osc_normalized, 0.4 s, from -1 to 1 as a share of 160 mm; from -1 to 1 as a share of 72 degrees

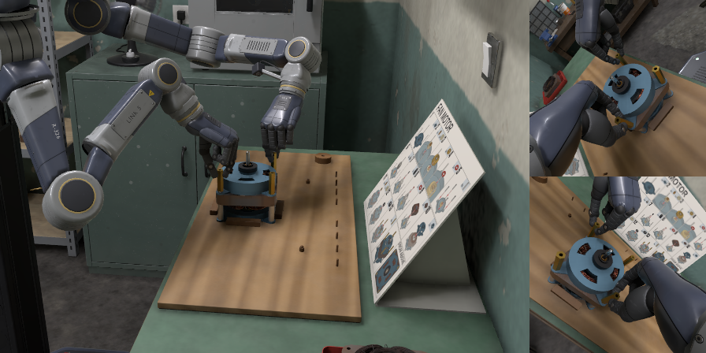R 437 -60 129, 0 1 -100, 99 14 0, 0, tips 15 37 124, 17 58 125, 6 44 63, -10 41 56, -22 42 51. L 541 57 128, 0 0 -100, 37 93 0, 0, tips 16 -35 123, 16 -57 125, 7 -44 64, -10 -42 57, -21 -41 52. Base. Camera 635 -1278 643, -8 92 -39, 100 9 2

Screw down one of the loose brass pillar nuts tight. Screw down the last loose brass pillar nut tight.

[0.000, 0.000, 0.000, 0.000, 0.003, -0.154, 0.94, -0.017, -0.106, 0.036, -0.016, 0.120, 0.039, 0.000, -0.004, 0.011, 0.000, 0.000, 0.000, 0.000, 0.000, 0.000, 0.001, 0.002, 0.003, -0.001, -0.003, -0.151, 0.94, -0.009, 0.103, 0.033, -0.018, -0.117, 0.042, 0.000, 0.004, 0.014, 0.000, 0.008, 0.008, 0.000, 0.000, 0.000, 0.000, 0.000, 0.000]
